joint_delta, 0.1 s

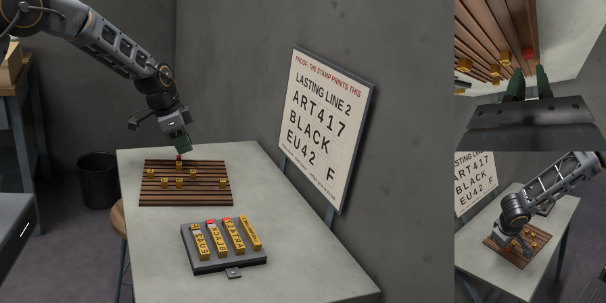R joints -45 36 91 -25 37 59, 494 360 925, 40 3 -92, -6 100 1, 23. Torso joints 477. Camera 512 -533 1369, 9 89 -45, 99 -6 8

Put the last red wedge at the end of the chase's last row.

R498504497501503503500
